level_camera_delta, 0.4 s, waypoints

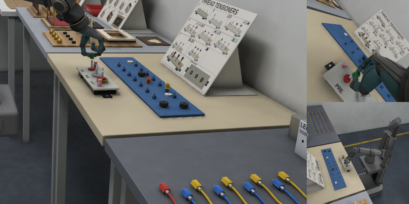R -167 399 1645, 0 100 0, 90 0 43, 4, tips 15 26 90, 15 49 91, 6 38 53. Base. Camera 470, 3 31 95, 100 -8 0

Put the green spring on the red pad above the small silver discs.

R500503499500500497496t500508497i501492496m500500500 B500500500
